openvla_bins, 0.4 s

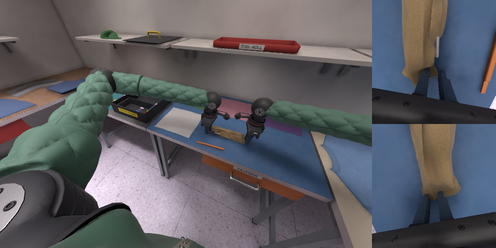R 332 87 674, 0 76 65, 28 -63 73, 17. L 132 39 736, 4 71 70, -56 59 -58, 19. Base. Camera 1286, 0 -76 -66

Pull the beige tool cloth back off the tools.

128 129 129 128 128 128 32 129 128 129 129 127 127 30 128 128 128
